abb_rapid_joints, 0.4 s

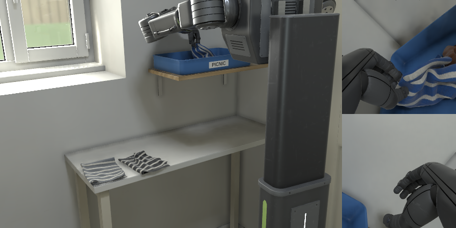R joints 27 17 -10 124 -4 -72 22, 598 -218 1303, 67 -7 -74, 74 -8 67, 35, tips 12 16 104, 18 63 105, 3 63 105, -10 63 102, -23 65 92. L joints 77 17 -71 62 99 -49 -34, 650 -39 1228, 12 -27 -96, -37 88 -29, 1, tips 14 -36 102, 17 -50 105, 4 -49 105, -11 -44 102, -24 -47 92. Torso joints 939. Base. Camera -929 761 1420, 88 -37 -29, -40 -92 -3
T_ROB_R: MoveAbsJ [27.3,17.1,-10.4,123.6,-3.6,-71.6,22.3], vmax, fine, tool0;
T_ROB_R: g_MoveTo 34.5;
T_ROB_R: Set_thumb [12.3,15.9,104.2];
T_ROB_R: Set_index [17.5,63.0,105.3];
T_ROB_R: Set_middle [3.3,63.0,105.4];
T_ROB_R: Set_ring [-10.3,63.4,102.4];
T_ROB_R: Set_little [-23.1,64.9,92.0];
T_ROB_L: MoveAbsJ [77.1,16.6,-70.6,61.8,98.5,-49.4,-34.2], vmax, fine, tool0;
T_ROB_L: g_MoveTo 0.7;
T_ROB_L: Set_thumb [14.3,-36.1,101.9];
T_ROB_L: Set_index [17.1,-50.0,105.0];
T_ROB_L: Set_middle [3.6,-48.9,104.6];
T_ROB_L: Set_ring [-10.7,-44.2,102.3];
T_ROB_L: Set_little [-23.6,-46.8,91.6];
Set_torso [938.9];
Set_base [0.0,0.0,0.0];

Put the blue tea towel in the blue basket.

T_ROB_R: g_MoveTo 34.6;
T_ROB_R: Set_thumb [12.6,16.3,104.2];
T_ROB_R: Set_index [17.5,63.6,105.2];
T_ROB_R: Set_ring [-10.3,63.5,102.4];
T_ROB_R: Set_little [-23.0,64.3,91.9];
T_ROB_L: MoveAbsJ [77.7,16.4,-68.4,57.9,102.1,-54.9,-41.4], vmax, fine, tool0;
T_ROB_L: g_MoveTo 0.0;
T_ROB_L: Set_thumb [13.9,-45.3,97.7];
T_ROB_L: Set_index [17.3,-41.4,101.8];
T_ROB_L: Set_middle [3.9,-45.5,103.4];
T_ROB_L: Set_ring [-10.7,-44.6,102.3];
T_ROB_L: Set_little [-23.5,-47.6,91.6];
